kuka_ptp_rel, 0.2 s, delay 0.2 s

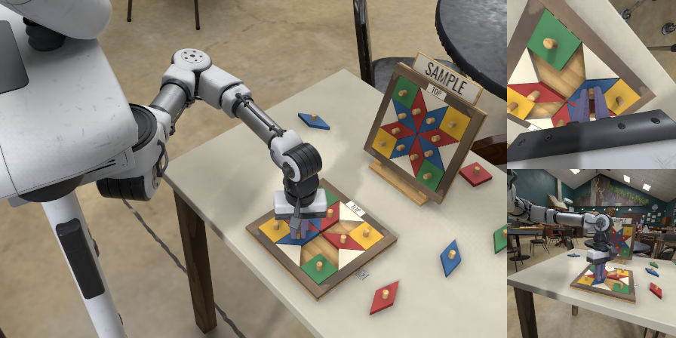R joints -57 85 100 134 -79 -86 -146, 571 -65 837, 0 -1 -100, -93 38 0, 11. Torso joints 649. Base. Camera 133 -809 1921, 28 64 -71, 91 -42 -2

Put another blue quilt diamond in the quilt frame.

PTP_REL {A1 -0.01, A2 0.05, A3 -0.15, A4 0.04, A5 -0.14, A6 -0.07, A7 -0.01}
GRIP(33.0)
